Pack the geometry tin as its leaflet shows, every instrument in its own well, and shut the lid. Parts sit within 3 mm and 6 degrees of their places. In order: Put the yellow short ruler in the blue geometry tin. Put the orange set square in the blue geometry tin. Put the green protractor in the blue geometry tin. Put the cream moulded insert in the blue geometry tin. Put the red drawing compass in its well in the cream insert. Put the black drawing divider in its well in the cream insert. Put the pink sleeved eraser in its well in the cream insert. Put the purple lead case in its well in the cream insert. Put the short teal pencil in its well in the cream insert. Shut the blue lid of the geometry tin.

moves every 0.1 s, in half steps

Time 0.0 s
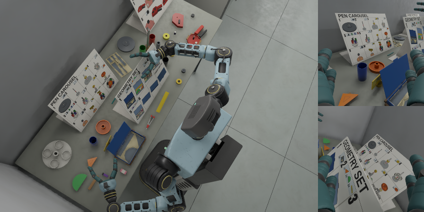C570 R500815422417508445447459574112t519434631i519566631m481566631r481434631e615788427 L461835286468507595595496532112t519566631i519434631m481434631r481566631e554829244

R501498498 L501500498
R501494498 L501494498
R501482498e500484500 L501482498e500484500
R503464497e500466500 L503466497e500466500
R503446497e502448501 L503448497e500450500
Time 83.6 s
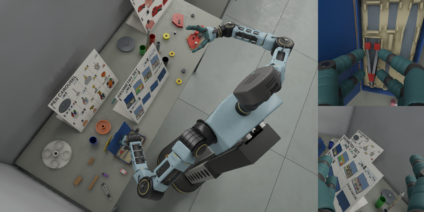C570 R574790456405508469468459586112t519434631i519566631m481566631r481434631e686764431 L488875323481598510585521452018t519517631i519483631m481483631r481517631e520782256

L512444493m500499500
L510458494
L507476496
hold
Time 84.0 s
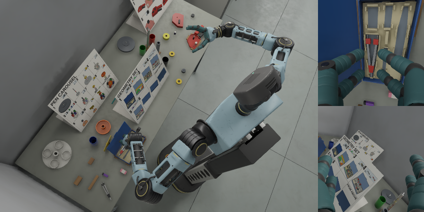C570 R574790456405508469468459586112t519434631i519566631m481566631r481434631e686764431 L490868323482598510585521452019t519518632i519483631m481482631r481517631e518775254

hold
hold
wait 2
Le511512497
Le540538490
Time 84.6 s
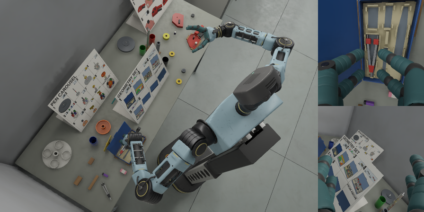C570 R574790456405508469468459586112t519434631i519566631m481566631r481434631e686764431 L490867323482598510585521452019t519518632i519483631m481482631r481517631e518775253

L501498498e571566490
Le595586495
Le604592508
Le606592521
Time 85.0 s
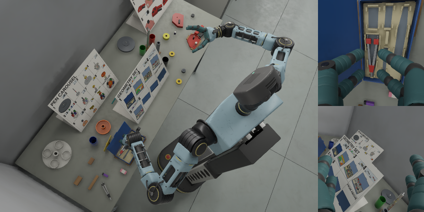C570 R574790456405508469468459586112t519434631i519566631m481566631r481434631e686764431 L490867323482598510585521452019t519518632i519483631m481482631r481517631e531787252

Le606588535
Le605584549
Le603578561
Le600570575
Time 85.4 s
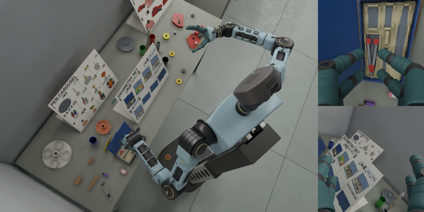C570 R574790456405508469468459586112t519434631i519566631m481566631r481434631e686764431 L490867323482598510585521452019t519518632i519483631m481482631r481517631e548801259

Le590560581
Le562540562
hold
L501500498
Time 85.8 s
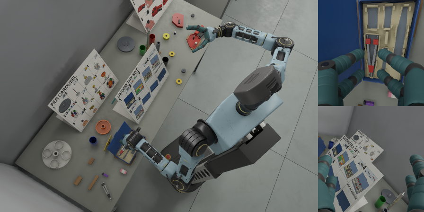C570 R574790456405508469468459586112t519434631i519566631m481566631r481434631e686764431 L490867323482598510585521452019t519518632i519483631m481482631r481517631e560809270

hold
hold
L501500498
L499498496500502500500t500504500i500496500m500496500r500504500
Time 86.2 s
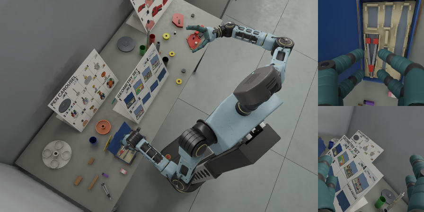C570 R574790456405508469468459586112t519434631i519566631m481566631r481434631e686764431 L490867322482598510585521452019t519518632i519483631m481482631r481517631e560809270

L491480479501520498500t500514500i500485500m500486500r500515500
L482460454499542496500i500486500
L469438425498568493500m500490500
L460426404496584491500
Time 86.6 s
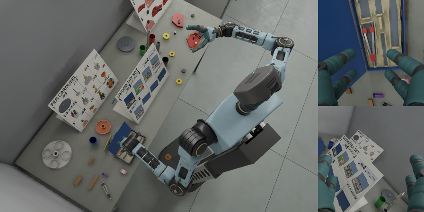C570 R574790456405508469468459586112t519434631i519566631m481566631r481434631e686764431 L487861315487598513571518432046t519531632i519469631m481469631r481531631e557805263

L452422394496596491500
L450428389494602490500e432426432
L448446386492604490500e434428447
L446466386492604492500
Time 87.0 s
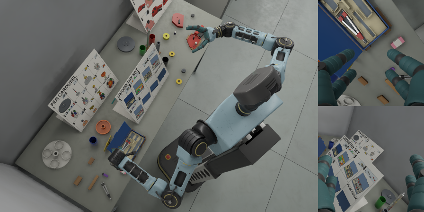C570 R574790456405508469468459586112t519434631i519566631m481566631r481434631e686764431 L480851299498599514530514406047t519532632i519468631m481468631r481532631e546793251

L447494384489604493500
L447518384489602495500
L449540382486602496500
L453554383486602498500
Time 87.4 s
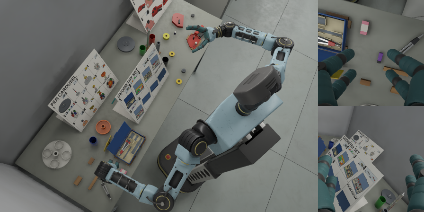C570 R574790456405508469468459586112t519434631i519566631m481566631r481434631e686764431 L471853277509599505466508406047t519532632i519468631m481468631r481532631e536783247

L457564385485602500500
L460570388487598503500
L467562402489584503500
L474550422490566506500
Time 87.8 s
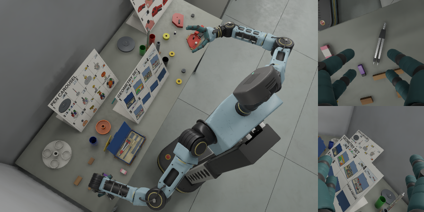C570 R574790456405508469468459586112t519434631i519566631m481566631r481434631e686764431 L464864260509599494423503436047t519532632i519468631m481468631r481532631e529780248

L487530451493542504500
L494516476
hold
hold
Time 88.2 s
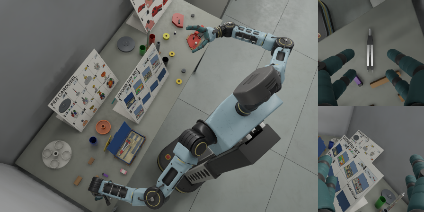C570 R574790456405508469468459586112t519434631i519566631m481566631r481434631e686764431 L462867255506599491415501447047t519532632i519468631m481468631r481532631e527779249

hold
hold
hold
L504522499507500504500t500489500i500511500m500511500r500489500
L506546500512500509500t500496499i500505499m500505499r500494499
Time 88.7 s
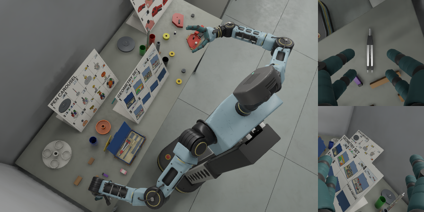C570 R574790456405508469468459586112t519434631i519566631m481566631r481434631e686764431 L462868255506599491415500447043t519529632i519470631m481470631r481530631e527780249

L509568498516500511500t500488496i500518495m500518495r500481495
L506574500514500510500t500495500i500505500m500505500r500495500
L506566500511500507500t500497501r500497501
L504552501t500499500i500503500m500503500r500497500
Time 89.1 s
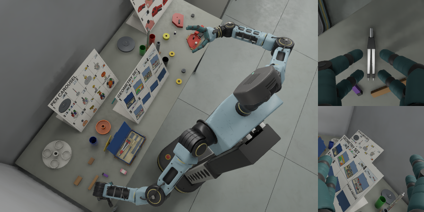C570 R574790456405508469468459586112t519434631i519566631m481566631r481434631e686764431 L463880255501600499415501447024t519520631i519480630m481480630r481520630e529786253

L502534501t500488496i500519493m500519493r500480493
L502524499t500496499i500505499m500505499r500494499
Lt500503502i500495502m500494502r500506502
hold
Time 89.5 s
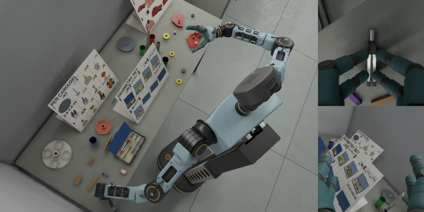C570 R574790456405508469468459586112t519434631i519566631m481566631r481434631e686764431 L463884255500600500415500447013t519516630i519487629m481487629r481511628e528789256

Lr500510503
Li500497501m500497501
Lt500501500
Lr500501500
Lt500495500i500504500m500504500r500495500
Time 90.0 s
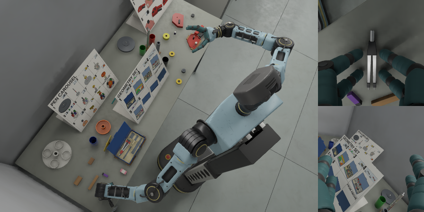C570 R574790456405508469468459586112t519434631i519566631m481566631r481434631e686764431 L463885255500600500415500447023t519520631i519481631m481480631r481520631e528789256

hold
Lt500495500i500504500m500504500r500495500
Lt500495500i500504500m500504500r500495500
Lt500495500i500504500m500504500r500495500
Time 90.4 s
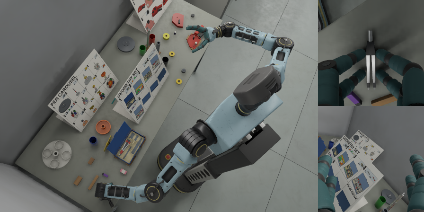C570 R574790456405508469468459586112t519434631i519566631m481566631r481434631e686764431 L463885255500600500415500447013t519514631i519485631m481484631r481515631e528789256

Lt500497500i500502500m500504500r500495500
Lt500500499i500499500m500504500r500495500
Lt500496499i500504499m500503499r500496499
Lt500493497i500510496m500507497r500492496
Lm500508497
hold
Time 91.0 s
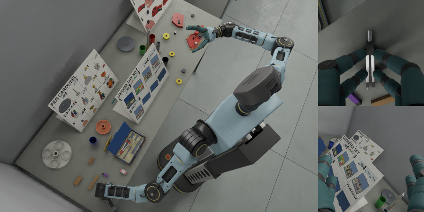C570 R574790456405508469468459586112t519434631i519566631m481566631r481434631e686764431 L463884255500600500415500447008t519510631i519486631m481488630r481510630e528789256

hold
Li500506498
Lt500497499i500504499m500503498r500496498
Lt500497499i500506498m500505498r500494498
hold
Lt500496499i500508497m500507497r500492497
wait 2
L501500498
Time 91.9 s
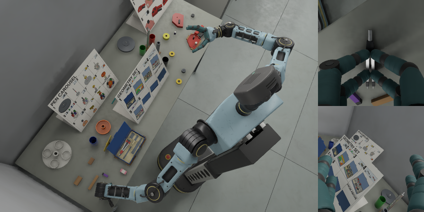C570 R574790456405508469468459586112t519434631i519566631m481566631r481434631e686764431 L463884255500600500415500447000t519507629i519491629m481492629r481507629e528788256

L502494499
L501482498
L502470499500498500500
L506456508500494500500
